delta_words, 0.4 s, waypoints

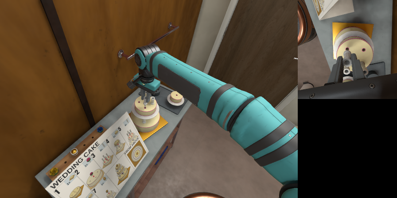R 13 526 504, 0 100 0, -83 0 56, 18. Camera 763, 4 72 69, 100 -6 0

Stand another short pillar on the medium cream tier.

R right 1 down 25 tipaway 0 close 5
